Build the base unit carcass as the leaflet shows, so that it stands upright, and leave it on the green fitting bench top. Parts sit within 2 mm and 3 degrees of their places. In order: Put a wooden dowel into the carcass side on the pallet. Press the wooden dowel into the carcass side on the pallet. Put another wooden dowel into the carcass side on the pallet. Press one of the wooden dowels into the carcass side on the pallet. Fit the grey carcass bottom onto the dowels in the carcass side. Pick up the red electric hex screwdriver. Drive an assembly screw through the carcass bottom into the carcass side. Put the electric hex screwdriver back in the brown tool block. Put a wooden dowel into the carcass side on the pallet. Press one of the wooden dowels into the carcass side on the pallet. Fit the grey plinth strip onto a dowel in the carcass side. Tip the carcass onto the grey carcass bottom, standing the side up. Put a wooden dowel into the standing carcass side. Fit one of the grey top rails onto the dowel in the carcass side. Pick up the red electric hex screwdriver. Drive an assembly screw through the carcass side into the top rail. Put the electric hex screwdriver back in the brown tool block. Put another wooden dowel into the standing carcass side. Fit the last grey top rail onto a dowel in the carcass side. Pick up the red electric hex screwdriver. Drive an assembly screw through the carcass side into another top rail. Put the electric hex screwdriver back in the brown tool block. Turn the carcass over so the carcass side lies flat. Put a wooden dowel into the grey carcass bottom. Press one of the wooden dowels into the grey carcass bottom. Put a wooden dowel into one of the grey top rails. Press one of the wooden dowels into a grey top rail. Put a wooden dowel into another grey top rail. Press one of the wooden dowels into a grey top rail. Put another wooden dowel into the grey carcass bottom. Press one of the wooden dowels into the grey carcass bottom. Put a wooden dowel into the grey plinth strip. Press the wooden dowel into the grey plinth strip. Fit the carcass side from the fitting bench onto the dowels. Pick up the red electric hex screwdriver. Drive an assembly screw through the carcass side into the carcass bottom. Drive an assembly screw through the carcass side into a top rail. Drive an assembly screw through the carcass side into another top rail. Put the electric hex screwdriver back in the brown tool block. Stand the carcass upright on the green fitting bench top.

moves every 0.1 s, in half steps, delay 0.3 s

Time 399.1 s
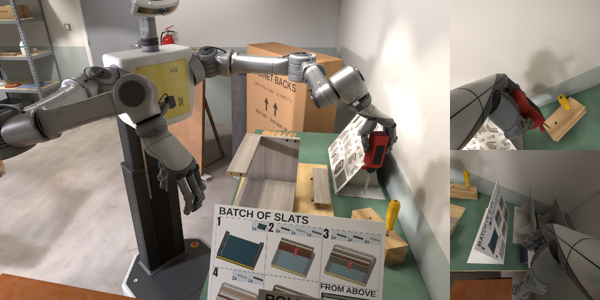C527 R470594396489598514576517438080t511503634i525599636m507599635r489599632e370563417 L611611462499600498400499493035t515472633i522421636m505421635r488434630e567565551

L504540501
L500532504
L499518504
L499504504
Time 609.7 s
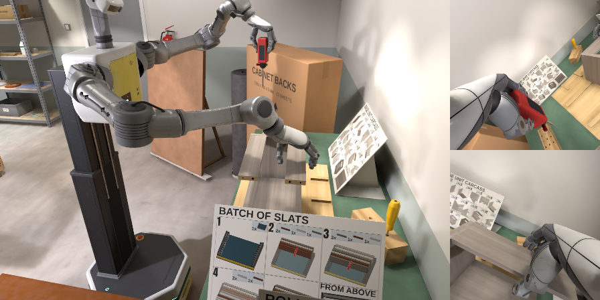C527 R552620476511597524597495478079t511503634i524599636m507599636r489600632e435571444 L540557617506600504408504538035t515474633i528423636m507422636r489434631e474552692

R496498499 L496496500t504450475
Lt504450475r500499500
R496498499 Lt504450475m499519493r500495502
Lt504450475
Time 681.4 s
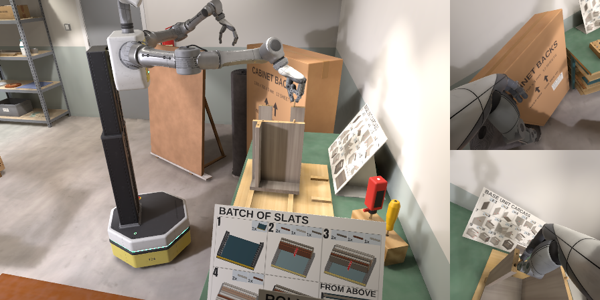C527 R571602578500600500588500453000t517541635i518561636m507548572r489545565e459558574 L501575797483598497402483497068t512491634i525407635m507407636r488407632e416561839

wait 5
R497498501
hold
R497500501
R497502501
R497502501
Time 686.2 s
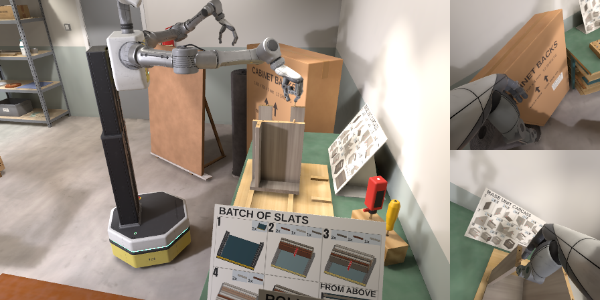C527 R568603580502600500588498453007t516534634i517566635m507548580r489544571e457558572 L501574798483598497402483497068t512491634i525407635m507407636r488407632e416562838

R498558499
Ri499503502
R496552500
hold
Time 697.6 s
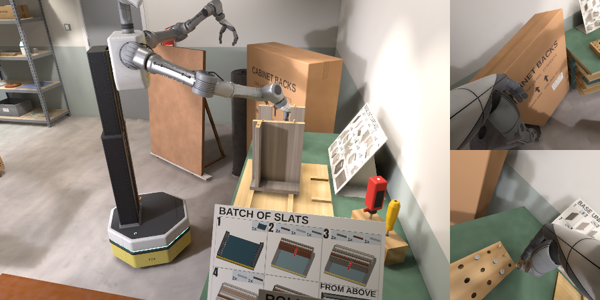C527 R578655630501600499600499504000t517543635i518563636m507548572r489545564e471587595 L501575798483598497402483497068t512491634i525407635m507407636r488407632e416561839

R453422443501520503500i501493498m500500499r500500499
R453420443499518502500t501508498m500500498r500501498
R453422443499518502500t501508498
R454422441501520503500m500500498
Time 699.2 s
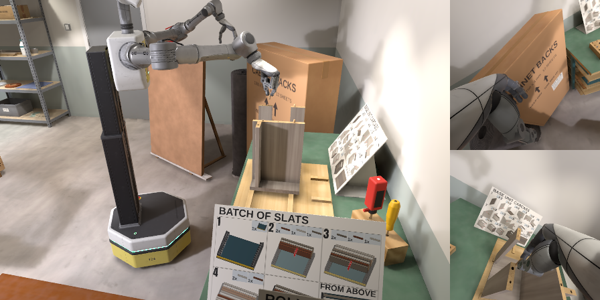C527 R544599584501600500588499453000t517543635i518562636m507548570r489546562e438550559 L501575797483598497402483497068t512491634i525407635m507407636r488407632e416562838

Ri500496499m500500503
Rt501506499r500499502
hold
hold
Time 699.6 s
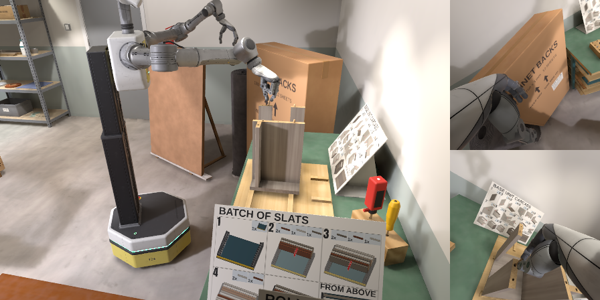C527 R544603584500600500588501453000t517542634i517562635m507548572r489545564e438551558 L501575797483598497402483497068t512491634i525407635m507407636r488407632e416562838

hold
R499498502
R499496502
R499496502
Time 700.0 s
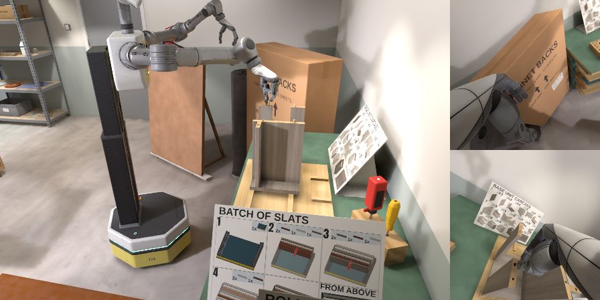C527 R544602584500600500588500453000t517543635i517563636m507548573r489544565e438551558 L501575797483598497402483497068t512491634i525407635m507407636r488407632e416562838

hold
hold
hold
R497500501
hold
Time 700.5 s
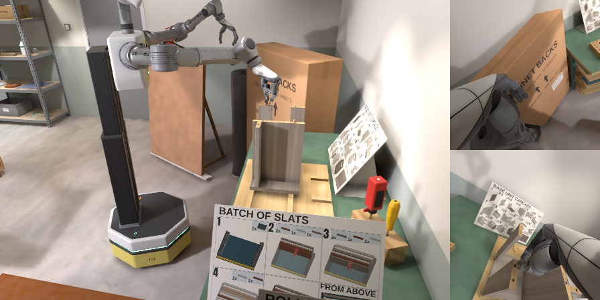C527 R544602584500600500588500453000t517543635i517563636m507548573r489544565e439551559 L501575797483598497402483497068t512491634i525407635m507407636r488407632e416562838

R496500500
R496502500
R497502501
R497502501
R497502501
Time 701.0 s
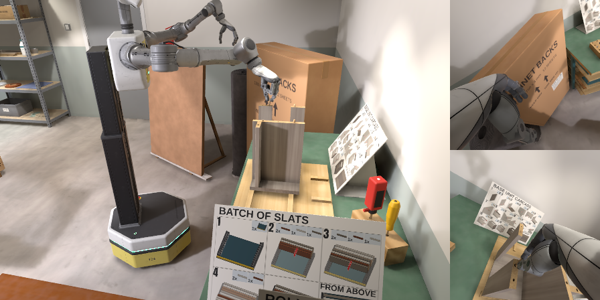C527 R544603584500600500588500453000t517543635i517563636m507548573r489544565e438551559 L501575797483598497402483497068t512491634i525407635m507407636r488407632e416562838

hold
R497500501
R496502500
hold
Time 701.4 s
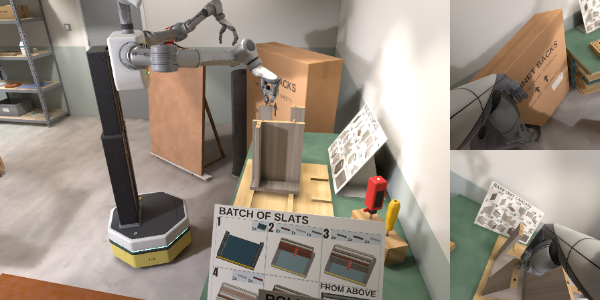C527 R544604584500600500588500453000t517543635i517563636m507548573r489544565e439552559 L501575797483598497402483497068t512491634i525407635m507407636r488407632e416562838

hold
R497498501
hold
hold
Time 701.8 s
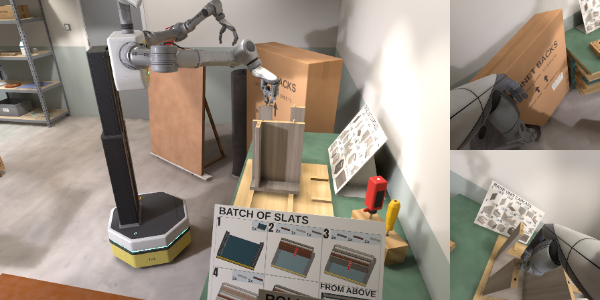C527 R544604584500600500588500453000t517543635i517563636m507548573r489544565e438552559 L501575797483598497402483497068t512491634i525407635m507407636r488407632e416562838

R497498501
R497500501
hold
R497500501
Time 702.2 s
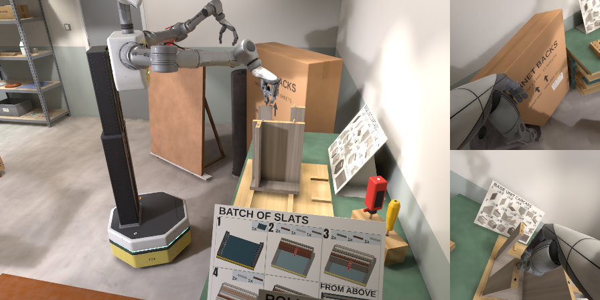C527 R544605584500600500588500453000t517543635i517563636m507548573r489544565e439552559 L501575797483598497402483497068t512491634i525407635m507407636r488407632e416562838

hold
hold
R496498500
hold
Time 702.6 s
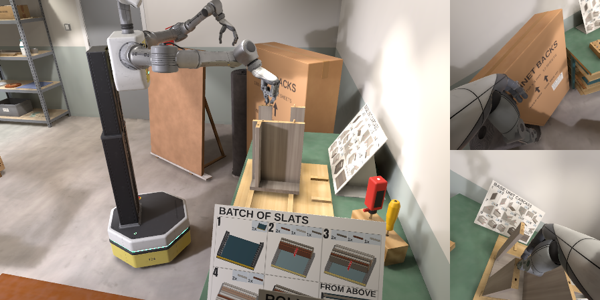C527 R544605584500600500588500453000t517543635i517563636m507548573r489544565e439552559 L501575797483598497402483497068t512491634i525407635m507407636r488407632e416562838

hold
hold
hold
hold
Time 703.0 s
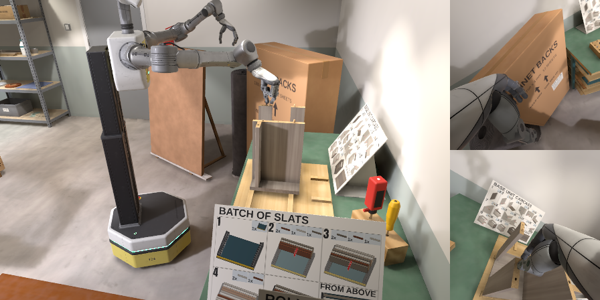C527 R544605584500600500588500453000t517543635i517563636m507548573r489544565e438552559 L501575797483598497402483497068t512491634i525407635m507407636r488407632e416562838

hold
R496498500
R496500500
hold
R497500501
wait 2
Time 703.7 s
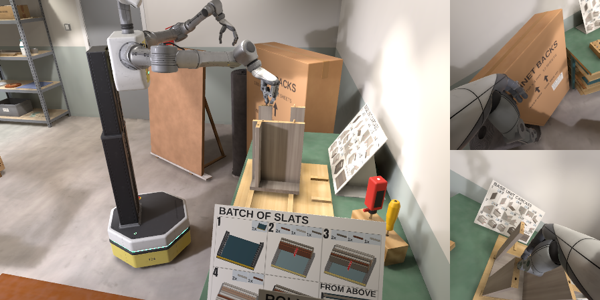C527 R544605584500600500588500453000t517543635i517563636m507548573r489544565e438552558 L501575797483598497402483497068t512491634i525407635m507407636r488407632e416562838

hold
Rt500502499i500497499
Rt500499500i500499500
Ri500501500
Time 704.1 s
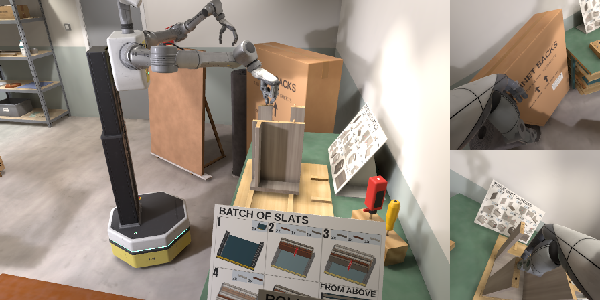C527 R544606584500600500588500453000t517543635i517563636m507548573r489544565e438552558 L501575797483598497402483497068t512491634i525407635m507407636r488407632e416562838

hold
Rt500499500i500502500
hold
Rt499495500i499505500
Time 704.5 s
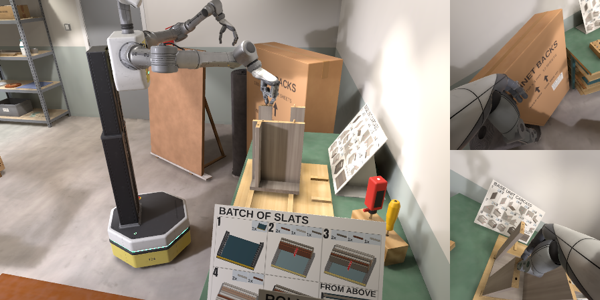C527 R544606584500600500588500453000t517542635i517564636m507548573r489544565e438552558 L501575797483598497402483497068t512491634i525407635m507407636r488407632e416562838

Rt499493500m500500502r500499503
R497498501t499494499i499503500r500499505
Rt500497499i500500499m500500502r500499505
Ri500498500m500500502
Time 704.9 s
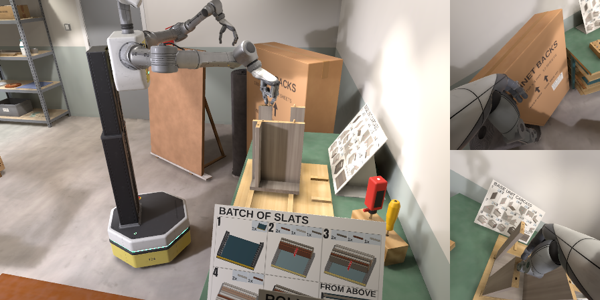C527 R544606584500600500588500453003t516539635i517567636m507548573r489544565e438552558 L501575797483598497402483497068t512491634i525407635m507407636r488407632e416562838

Rm500500502r500500502
R497494501i500499500m500500502
R497488501m500500502
R497480501m500500502
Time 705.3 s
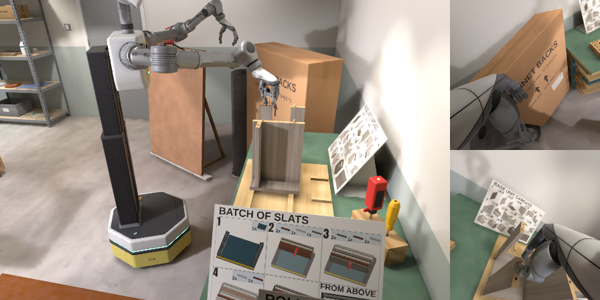C527 R544606584500600500588500453007t516534634i516567636m507548576r489543570e438552558 L501575797483598497402483497068t512491634i525407635m507407636r488407632e416562838

R495474502m500500502
R489472506
R482478514m500499502
R480488514
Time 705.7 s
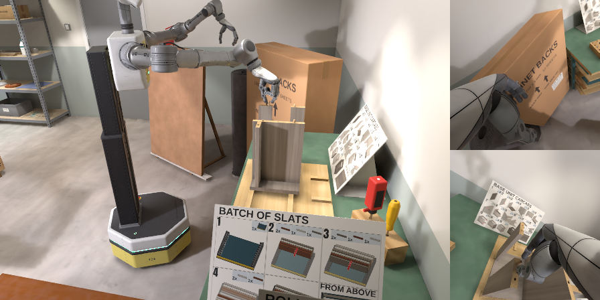C527 R544603584500600500588500453006t516535634i517567635m507548578r489543571e438551559 L501575797483598497402483497068t512491634i525407635m507407636r488407632e416562838

R486498508
R495504502
R500508500
R500514500
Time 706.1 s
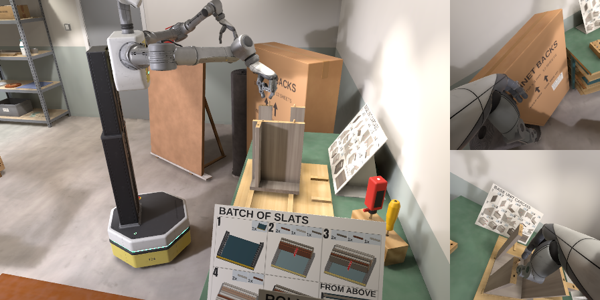C527 R541600586500600500588500453006t516535634i517567635m507547580r489543571e437550558 L501575797483598497402483497068t512491634i525407635m507407636r488407632e416562838

R497518501
R496518500
R493522502
R495532502
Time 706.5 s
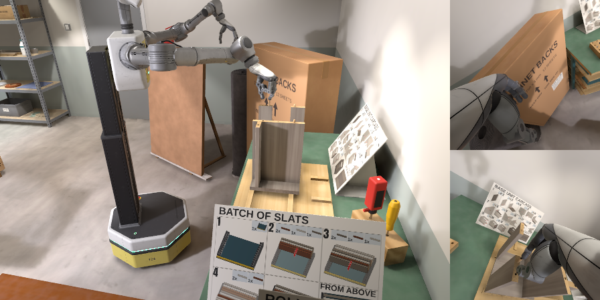C527 R541603586500600500588501453006t516535634i517566635m507547581r489543571e437551558 L501575797483598497402483497068t512491634i525407635m507407636r488407632e416562838

R496542500
R498548499i500500501
R496554499i500500501
R496554500
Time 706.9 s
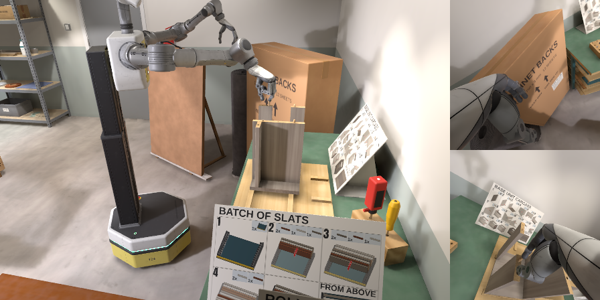C527 R541604587502600500588498453006t516535634i517567635m507547581r489543571e437552558 L501574798483598497401483497068t512491634i525407635m507407636r488407632e416562838

R495550502502500507500
Ri499502502e507510503
Ri499503502
R494546500
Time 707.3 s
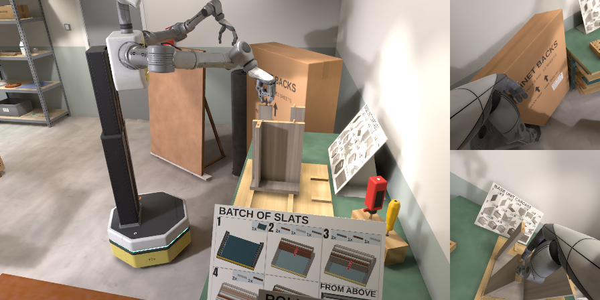C527 R541606586504600499588496453005t516535634i517565634m507547581r489543571e437553558 L500575798483598497401483497068t512491634i525407635m507407636r488407632e417562838

Ri499504502
hold
R494536500i499504502
R496516500i499505502
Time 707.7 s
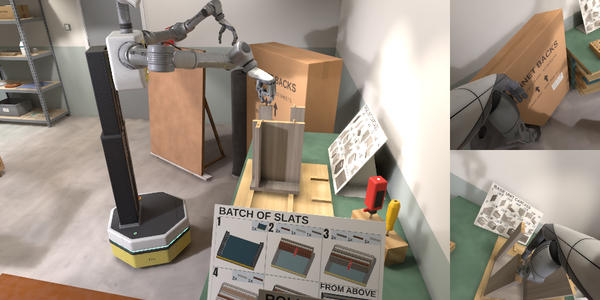C527 R541606586504600499588496453005t516535634i517565635m507547581r489543571e437552558 L501575798483598497401483497068t512491634i525407635m507407636r488407632e417562838

R496492499i499504502
R496468499
R496452500
R493454502i500498499
R493468502i501497498
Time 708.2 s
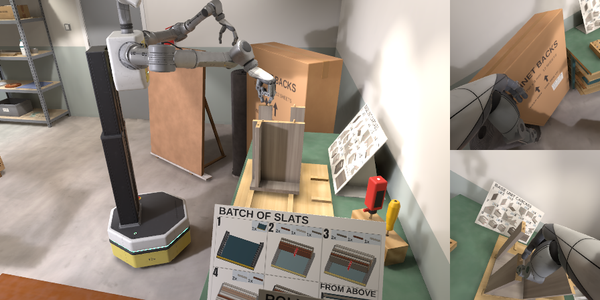C527 R541604586500600500588499453007t516535634i516569637m507547581r489543571e437551558 L502575798483598497402483497068t512491634i525407635m507407636r488407632e416562838

R495486502
hold
hold
hold
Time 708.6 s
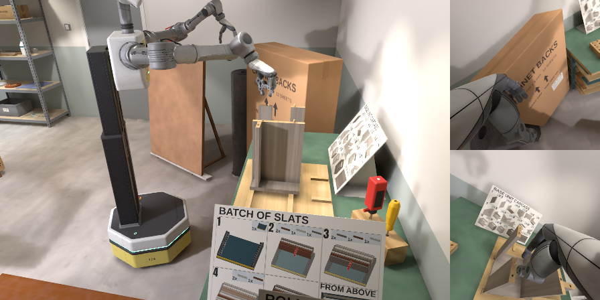C527 R541596587500600500588500453006t516535634i517567636m507547581r489543571e437549558 L501574798483598497402483497068t512491634i525407635m507407636r488407632e416561838

hold
B500500501
B500500511
B500501528
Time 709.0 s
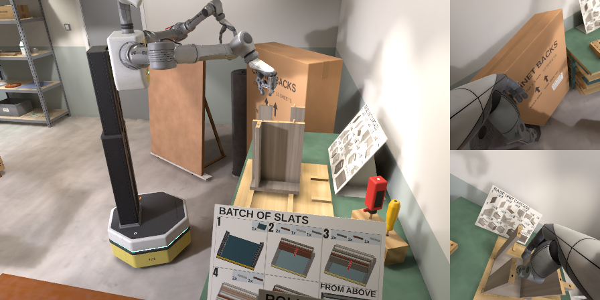C527 R541597586500600500588500453006t516534634i517567635m507547581r489543571e437549558 L501575797483598497402483497068t512491634i525407635m507407636r488407632e416561838

B501501544
B501501552
B501501553
B501502545
